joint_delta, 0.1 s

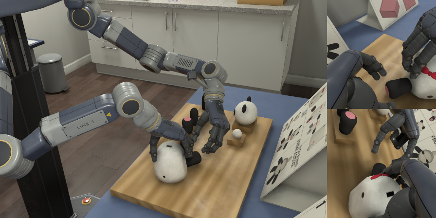R joints 33 53 -69 87 56 -70 -8, 530 -55 98, -3 0 -100, 65 76 -2, 77, tips 15 4 124, 22 96 126, 4 96 125, -12 91 122, -28 92 108. L joints 24 55 -57 55 86 -64 -15, 592 41 87, -31 -47 -83, -81 59 -3, 49, tips 16 -14 125, 24 -77 125, 6 -78 125, -10 -42 58, -22 -41 53. Torso joints 585. Base. Camera 860 -716 654, -40 78 -48, 90 44 -4

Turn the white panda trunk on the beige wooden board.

R498497502503488497525485t501531497i499484501m500488500r500500500l500500500 L587517422694382502582504t499501500i500497500m500498500r500501503l501501505 B500500500
